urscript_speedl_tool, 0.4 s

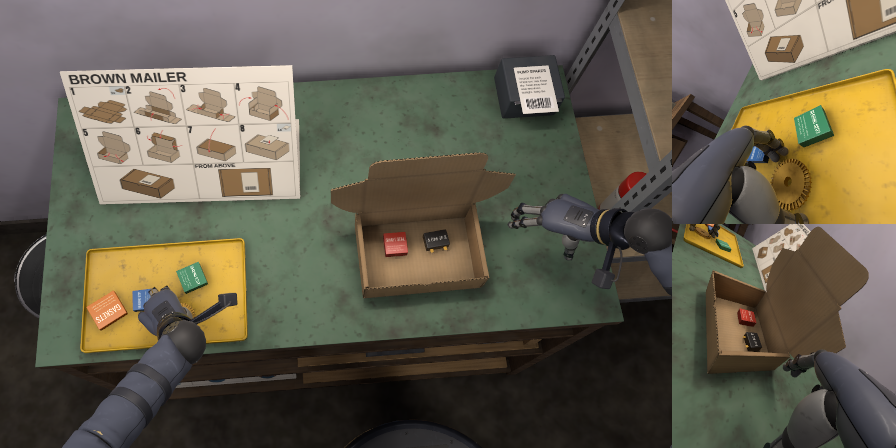R 389 1144 413, -7 100 5, -82 -9 56, 96, tips 15 -12 123, 24 105 124, 7 106 125, -10 40 66, -21 39 60. L -300 1247 287, 0 100 0, 65 0 -76, 71, tips 15 -3 125, 24 -90 125, 6 -90 125, -10 -40 66, -22 -39 59. Base. Camera 1266, 0 93 36, 100 0 0

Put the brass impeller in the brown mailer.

speedl(in_tool([0.000, 0.000, 0.000, 0.00, 0.00, 0.00]), a=5) # right
rq_move(1) # right
set_thumb([0.000, 0.000, 0.000]) # right
set_index([0.000, 0.000, 0.000]) # right
set_middle([0.000, 0.000, 0.000]) # right
set_ring([0.000, 0.000, 0.000]) # right
set_little([0.000, 0.000, 0.000]) # right
speedl(in_tool([0.000, 0.001, 0.003, 0.00, 0.00, 0.00]), a=5) # left
rq_move(86) # left
set_thumb([0.000, -0.010, 0.000]) # left
set_index([0.000, 0.014, 0.000]) # left
set_middle([0.000, 0.011, 0.000]) # left
set_ring([0.000, 0.000, 0.000]) # left
set_little([0.000, 0.000, 0.000]) # left
set_base([0.000, 0.000, 0.000])
